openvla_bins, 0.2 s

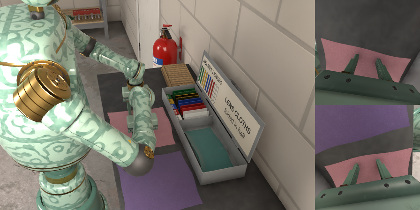R -58 143 1235, -1 81 59, -98 10 -15, 50. L -92 27 1393, 0 81 59, 98 -11 15, 50. Base. Camera 861, 0 -81 -59

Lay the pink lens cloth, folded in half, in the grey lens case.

127 130 128 128 128 128 116 128 129 130 128 128 128 116 128 128 128
